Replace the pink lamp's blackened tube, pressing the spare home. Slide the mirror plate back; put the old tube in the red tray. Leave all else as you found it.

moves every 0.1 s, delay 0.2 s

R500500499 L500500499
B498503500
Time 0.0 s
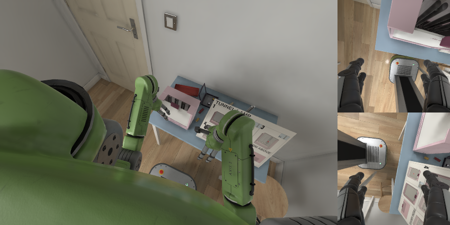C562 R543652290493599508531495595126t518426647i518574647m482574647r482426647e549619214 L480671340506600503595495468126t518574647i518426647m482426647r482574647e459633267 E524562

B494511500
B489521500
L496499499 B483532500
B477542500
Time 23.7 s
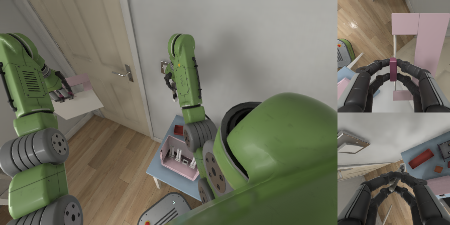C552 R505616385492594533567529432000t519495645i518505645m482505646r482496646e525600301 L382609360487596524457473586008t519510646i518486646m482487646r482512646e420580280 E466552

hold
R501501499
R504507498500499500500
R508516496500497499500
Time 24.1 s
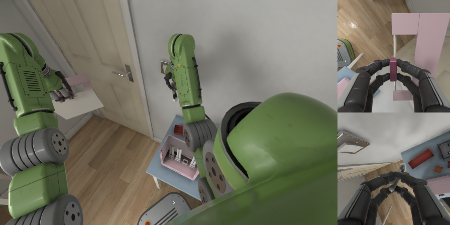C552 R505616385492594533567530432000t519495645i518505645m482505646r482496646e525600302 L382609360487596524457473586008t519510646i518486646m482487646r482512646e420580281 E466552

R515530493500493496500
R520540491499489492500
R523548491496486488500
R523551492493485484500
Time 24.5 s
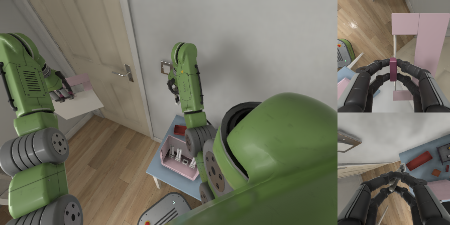C552 R510625384493594532573527437000t519495645i518505645m482505646r482496646e527604299 L382609360487596524457473586008t519510646i518486646m482487646r482512646e420580281 E466552

R522554493489483481500
R520554493486483479500
R517555494484483479500
R512556495482484479500
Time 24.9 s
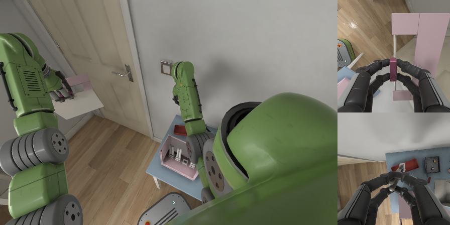C552 R520647381510598520589501454000t519495645i518505645m482505646r482496646e528610296 L381609360487596524457473586008t519510646i518486646m482487646r482512646e419580281 E466552

R507553497483487482500
R504547498485490485500
R502535498489494490500
R501523498493496494500
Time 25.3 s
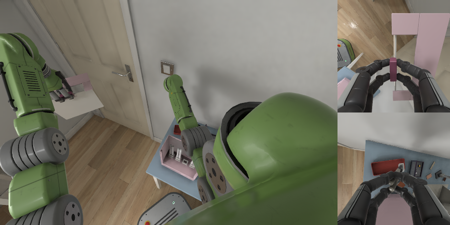C552 R525672379536593498591464480000t519495645i518505645m482505646r482496646e523612305 L382609360487596524457473586008t519510646i518486646m482487646r482512646e420580281 E466552

R501510499498498497500
hold
R500498498
hold
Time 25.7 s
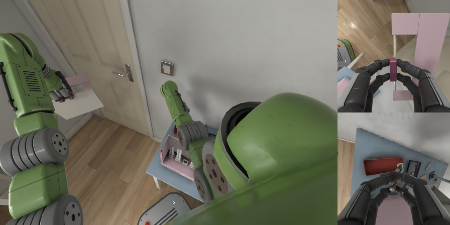C552 R526679379542590493589457486000t519495645i518505645m482505646r482496646e522613309 L382609360487596524457473586008t519510646i518486646m482487646r482512646e420580280 E466552

Re499507503
hold
R503504498t499520488i500472482m500468479r500532479
R508512497500501500500t499518489i500474484m500470481r500530481
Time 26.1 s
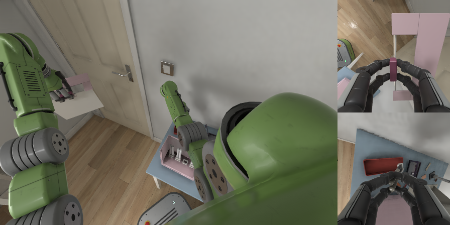C552 R526679379542591494589458486000t519495645i518505645m482505646r482496646e521614309 L382609360487596524457473586008t519510646i518486646m482487646r482512646e420580281 E466552

R512521495t499517490i500475485m500471482r500528482
R514527495500501500500t499516491i500477486m500472483r500527483
R511531496i500477487m500473484r500526484
R504531498i500478488r500526485
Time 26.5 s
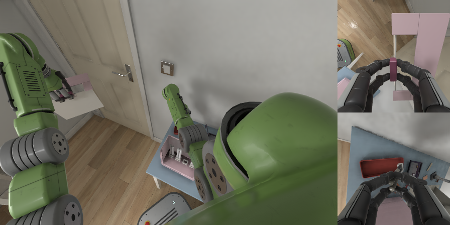C552 R529685378542591493589458485000t519495645i518505645m482505646r482495646e523617308 L382609360487596524457473586008t519510646i518486646m482487646r482512646e420580281 E466552

R494528500t499515492m500474485r500525485
R484525501i500479488 Lt499473484i501535479m501533481r501470484
R479523502 Li501535479m501533481r501470484
R479523502m500475485 Li501535479m501533481r501470484
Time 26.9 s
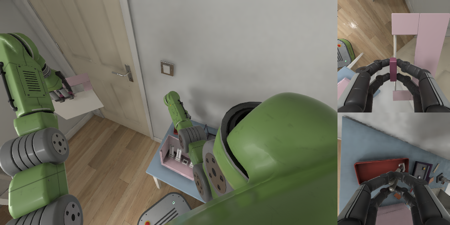C552 R529698378542590492589457485000t519495645i518505645m482505646r482495646e523622309 L382609360487596524457473586008t519510646i518486646m482487646r482512646e419580281 E466552

R482524502 Li501535479m501533481r501470484
R484526502 Li501535479m501533481r501470483
R491525501m500475486r500525486
R499520499
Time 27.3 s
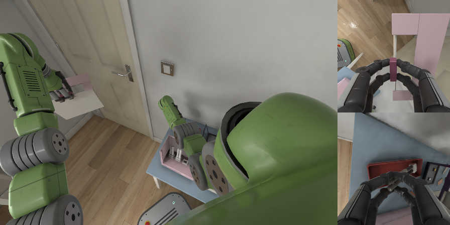C552 R522709379543590492589457485000t519495646i518505645m482505646r482495646e518623315 L382609360487596524457473586008t518510646i518486646m482487646r482512646e420580281 E466552

R503513498
R503506498
hold
hold
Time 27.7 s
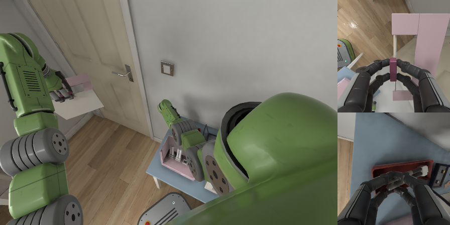C552 R521716379543590492589457485000t519495646i518505645m482505646r482494647e516624318 L382609360487596524457473586008t518510646i518486646m482487646r482512646e420580280 E466552

hold
R499497499t499511494i500483491m500480489r500521488
R498495499t499498498i500499497m500497496r500504495
R498494499t500483501i500517501m500517500r500484499
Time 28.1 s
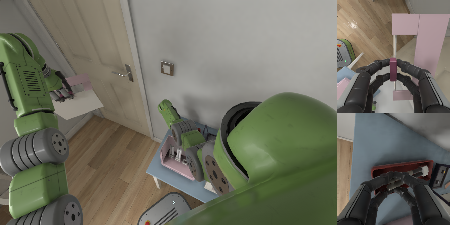C552 R521716379542590493589457485000t519495646i518505645m482505646r482494647e516624319 L382609360487596524457473586008t518510646i518486646m482487646r482512646e420580281 E466552

R498494499t500479501i500524502m500524501r500477500
R498495499t500477502i500525503m500527502r500476501
R499495499t499483500i500515502m500517501r500481501
R499495499t499489500i500505501m500506500r500488500
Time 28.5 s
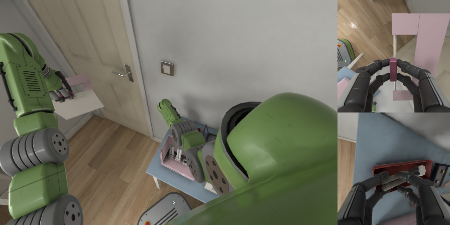C552 R520715380542590493589457485026t519478646i518520646m482520646r482480646e516624318 L382609360487596524457473586008t518510646i518486646m482487646r482512646e420580281 E466552

R499495498t499493500i500501500
R499489498t500503499i500494498m500494499r500505499
R501481498501502500500t500513498i500486496m500486497r500517497
R505475497504511500500t500520496i500478493m500478493r500527494
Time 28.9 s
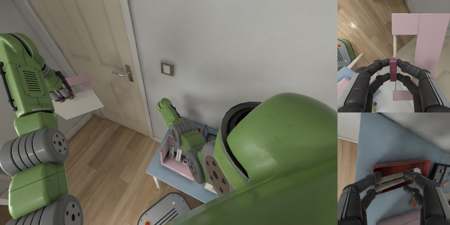C552 R519713380542591493589457485048t519465647i518529647m482530647r482465646e516624318 L382609360487596524457473586008t518510646i518486646m482487646r482512646e420580281 E466552

R509473494508522500500t500518496i500478493m500478493r500526493
R513478491512533500500t500508498i500492498m500491497r500512497
R516485490514539499500t500498501i500505502m500504502r500498501
R519489489514542498500t500493502i500512504m500511504r500489504
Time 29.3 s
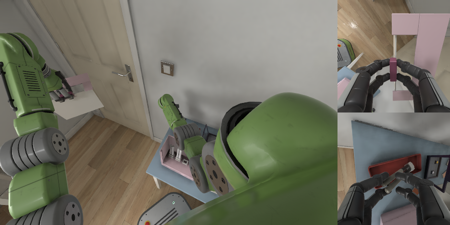C552 R521703378540591492584460463007t519485643i518508640m482509640r482490641e519623313 L382609360487596524457473586008t518510646i518486646m482487646r482512646e420580281 E466552

R521489489513542497500t500492504i500515506m500514506r500485506
R524487487513542497500t500489503i500516504m500516504r500484504
R527484484512542497500
R532480481511542496500
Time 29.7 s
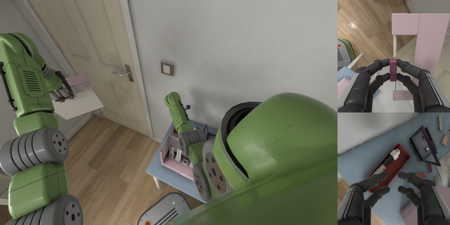C552 R529698374536593488546472416025t519478645i518519645m482519645r482480645e524626308 L382609360487596524457473586008t518510646i518486646m482487646r482512646e420580281 E466552

R537477479511543495500
R541475476510543494500
R545474475509542493500
R547476474508542493500
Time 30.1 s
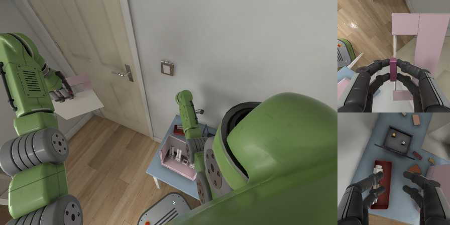C552 R543690367532593484486487402041t519471647i518529646m482529646r482472646e530628301 L382609360487596524457473586008t518510646i518486646m482487646r482512646e420580281 E466552

R548478473509542492500
R549481472509543492500
R550483472509543492500
R550485471508542492500
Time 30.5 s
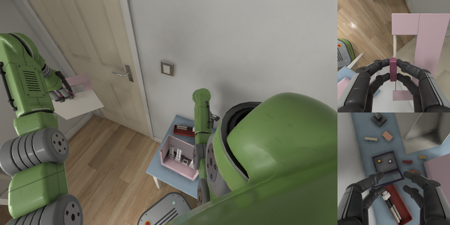C552 R564680354528593478426506433042t519471647i518529646m482529646r482471646e537628292 L381609360487596524457473586008t518510646i518486646m482487646r482512646e419580281 E466552

R551487471508542492500
R552489471508543491500
R553491471508543491500
R553492472507542491500
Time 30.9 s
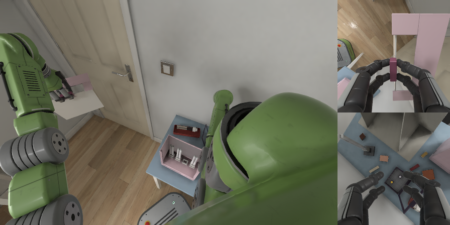C552 R582675344523594475404519481042t519471647i518529646m482529646r482471646e540628289 L381609360487596524457473586008t518510646i518486646m482487646r482512646e419580281 E466552

R553492473506543491500e520497505
R552492475505543492500e525493509
R553493477504543492500e529490512
R554494479502543491500e535489515
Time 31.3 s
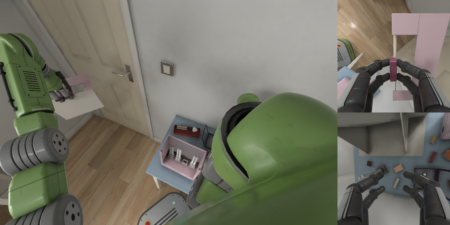C552 R604672333518594471414529543042t519471647i518529646m482529646r482471646e548629289 L381609361487596524457473586008t518510646i518486646m482487646r482512646e419580281 E466552

R553493481500542491500e538485517 L500498498
R550493484499539491500e539484517
R545494487498535492500
R533496490498526493500
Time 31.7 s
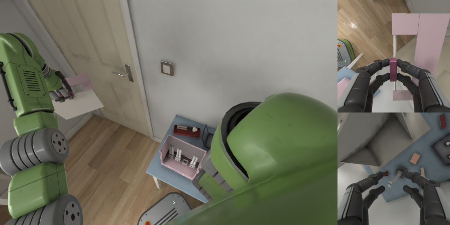C552 R625669325508593465459535584042t519471647i518529646m482529646r482471646e562623295 L381609360487596524457473586008t518510646i518486646m482487646r482512646e419580281 E466552

R522496494498517495500
R510498496499508497500
R503498498
hold
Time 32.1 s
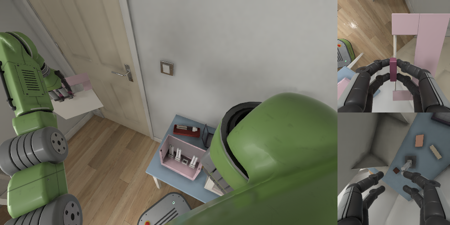C552 R638668321502592460493540591042t519471647i518529646m482529646r482471646e574618299 L381608360487596524457473586008t518510646i518486646m482487646r482512646e418579281 E466552

hold
hold
hold
hold
R499500499
